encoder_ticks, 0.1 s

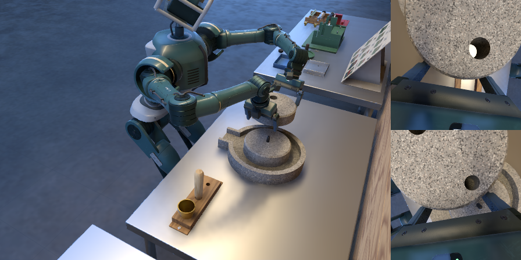R joints 104 41 -98 106 -73 68 -16, 453 -83 132, 6 35 -94, 98 -18 0, 110. L joints 96 36 -89 92 110 -79 136, 482 80 133, -7 -36 -93, -99 17 1, 110. Torso joints 259. Base. Camera 712 -1120 887, -37 70 -61, 88 48 1
3235,2512,931,3254,1213,2827,1861,110,3140,2452,1037,3090,3302,1149,3593,110,259,0,0,2048

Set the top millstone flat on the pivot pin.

3247,2583,932,3294,1200,2805,1907,110,3126,2348,1059,2996,3320,1149,3527,110,263,0,0,2048
